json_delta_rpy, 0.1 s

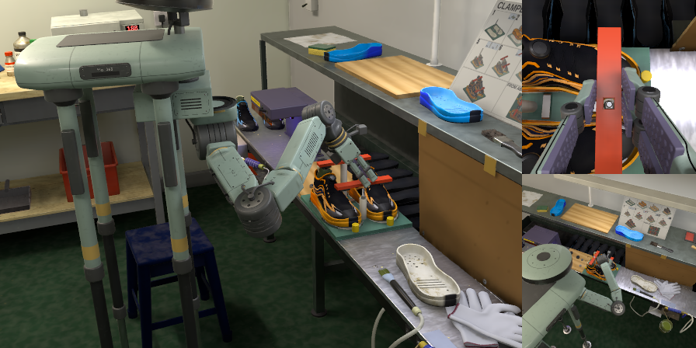R 645 -52 148, 56 10 -82, 18 -98 0, 25. Base. Camera 209 -1671 859, 8 92 -38, 99 -10 -5

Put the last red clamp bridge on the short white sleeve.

{"arm": {"position": {"x": 0.0, "y": 0.2, "z": -0.6}, "rotation": {"roll": 0.1, "pitch": 0.0, "yaw": -0.1}, "grip": 0.13}}
